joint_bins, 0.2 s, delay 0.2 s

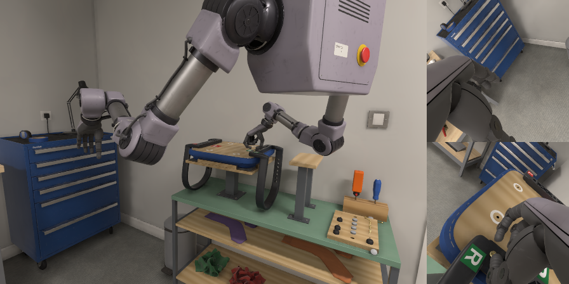R joints 12 18 106 37 -86 -22, 509 -300 1023, -5 2 -100, 85 53 -3, 8, tips 15 30 109, 22 63 110, 5 43 74, -11 40 66, -27 37 59. L joints 24 24 90 24 -77 0, 592 425 1066, 0 0 -100, -100 0 0, 96, tips 15 12 123, 26 -105 124, 5 -106 125, -16 -106 122, -40 -102 103. Torso joints 613. Base. Camera -365 529 1263, 82 -54 -17, -55 -84 2

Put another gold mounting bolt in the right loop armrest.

126 125 126 125 131 126 22 128 128 128 128 128 128 128 128 128 128 128 128 128 128 128 128 128 128 128 128 128 255 128 128 128 128 128 128 128 128 128 128 128 128 128 128 128 128 128 128 128
